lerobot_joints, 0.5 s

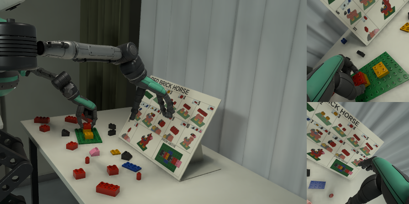R joints 24 101 -17 122 -103 52 -143, 473 -365 219, 0 0 -100, 100 0 0, 96, tips 15 -12 123, 21 106 124, 4 106 125, -13 107 122, -28 104 102. L joints 56 48 -78 128 21 -76 71, 416 72 40, 0 0 -100, -98 18 0, 15, tips 15 -25 124, 15 -65 125, 6 -45 63, -10 -43 56, -22 -42 50. Torso joints 219. Camera -11 -1219 537, 48 83 -27, 87 -49 6
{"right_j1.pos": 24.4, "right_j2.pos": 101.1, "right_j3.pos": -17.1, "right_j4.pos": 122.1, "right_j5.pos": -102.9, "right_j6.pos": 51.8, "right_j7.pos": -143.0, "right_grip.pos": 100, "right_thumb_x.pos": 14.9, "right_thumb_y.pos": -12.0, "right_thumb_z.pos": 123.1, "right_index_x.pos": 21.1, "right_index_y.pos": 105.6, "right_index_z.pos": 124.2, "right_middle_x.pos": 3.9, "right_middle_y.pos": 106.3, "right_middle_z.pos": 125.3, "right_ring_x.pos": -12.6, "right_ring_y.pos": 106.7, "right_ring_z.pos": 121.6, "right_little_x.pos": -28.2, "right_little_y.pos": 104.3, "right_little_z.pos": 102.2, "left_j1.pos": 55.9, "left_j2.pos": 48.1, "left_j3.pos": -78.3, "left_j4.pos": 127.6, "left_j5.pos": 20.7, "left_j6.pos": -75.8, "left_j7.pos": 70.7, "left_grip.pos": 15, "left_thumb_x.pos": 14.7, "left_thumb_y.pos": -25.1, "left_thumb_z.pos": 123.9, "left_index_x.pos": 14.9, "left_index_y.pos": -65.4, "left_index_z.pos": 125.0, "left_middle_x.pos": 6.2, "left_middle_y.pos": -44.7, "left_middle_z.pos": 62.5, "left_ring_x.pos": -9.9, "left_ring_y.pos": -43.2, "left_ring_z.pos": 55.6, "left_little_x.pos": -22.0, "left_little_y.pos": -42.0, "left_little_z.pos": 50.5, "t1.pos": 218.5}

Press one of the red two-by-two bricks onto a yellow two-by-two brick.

{"right_j1.pos": 24.5, "right_j2.pos": 101.1, "right_j3.pos": -17.0, "right_j4.pos": 122.0, "right_j5.pos": -102.9, "right_j6.pos": 51.9, "right_j7.pos": -143.1, "right_grip.pos": 100, "right_thumb_x.pos": 14.9, "right_thumb_y.pos": -12.0, "right_thumb_z.pos": 123.1, "right_index_x.pos": 21.1, "right_index_y.pos": 105.6, "right_index_z.pos": 124.3, "right_middle_x.pos": 3.9, "right_middle_y.pos": 106.3, "right_middle_z.pos": 125.3, "right_ring_x.pos": -12.6, "right_ring_y.pos": 106.7, "right_ring_z.pos": 121.6, "right_little_x.pos": -28.2, "right_little_y.pos": 104.3, "right_little_z.pos": 102.2, "left_j1.pos": 56.0, "left_j2.pos": 48.1, "left_j3.pos": -78.0, "left_j4.pos": 127.9, "left_j5.pos": 21.3, "left_j6.pos": -76.4, "left_j7.pos": 70.5, "left_grip.pos": 21, "left_thumb_x.pos": 14.6, "left_thumb_y.pos": -21.7, "left_thumb_z.pos": 124.2, "left_index_x.pos": 14.8, "left_index_y.pos": -69.7, "left_index_z.pos": 125.5, "left_middle_x.pos": 6.2, "left_middle_y.pos": -44.7, "left_middle_z.pos": 62.5, "left_ring_x.pos": -10.1, "left_ring_y.pos": -43.4, "left_ring_z.pos": 55.5, "left_little_x.pos": -21.6, "left_little_y.pos": -42.0, "left_little_z.pos": 50.4, "t1.pos": 218.3}
